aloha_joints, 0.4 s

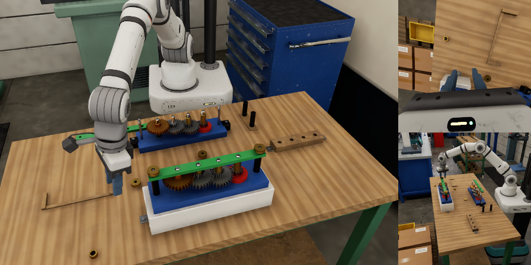R joints 15 42 71 -7 62 53, 703 -200 138, 6 -13 -99, -91 -43 0, 35. Torso joints 479. Base. Camera 1248 -50 724, -77 9 -63, 12 99 -1
[0.265, 0.739, 1.231, -0.126, 1.084, 0.921, 0.32, 0.479, 0.000, 0.000, 0.000]

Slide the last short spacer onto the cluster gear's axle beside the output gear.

[0.295, 1.027, 0.715, -0.133, 1.268, 0.800, 0.32, 0.479, 0.000, 0.000, 0.000]
